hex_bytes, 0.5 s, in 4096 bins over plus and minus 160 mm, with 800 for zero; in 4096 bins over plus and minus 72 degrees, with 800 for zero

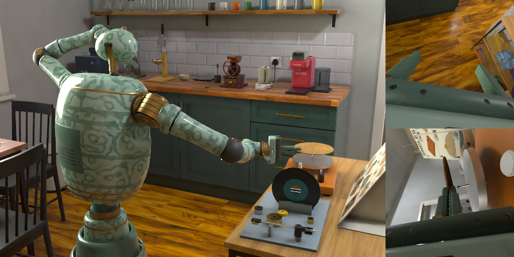R 431 594 1724, 99 -1 -11, 1 100 -1, 2. L -309 282 2142, 58 73 36, 52 1 -85, 110. Base. Camera 724, 0 28 96, 100 1 0

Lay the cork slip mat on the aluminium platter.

8168808087EA80880EFF1800800800800800800000800800800
